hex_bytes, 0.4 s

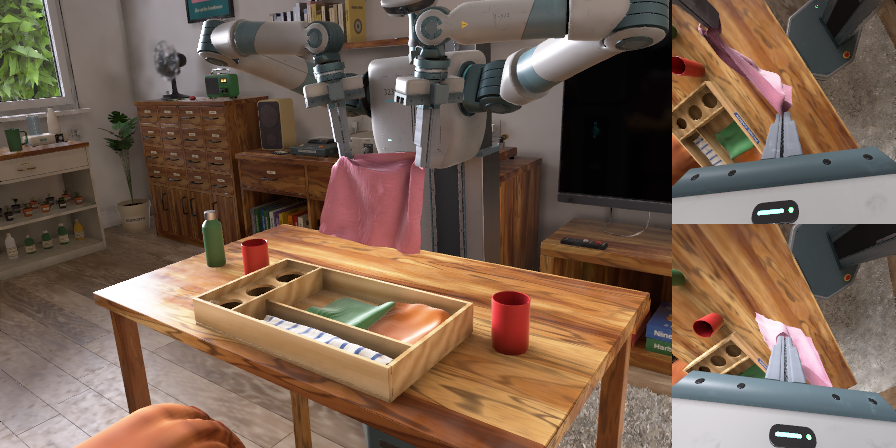R 8 209 1269, 12 99 -10, 98 -11 15, 2. L 166 209 1139, -9 99 11, 92 4 39, 2. Base. Camera 460, -2 28 96, 100 6 0

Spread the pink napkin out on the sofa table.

91C5FD6727E07D38FCFFF9CC60D7278457E5976FFF800800800
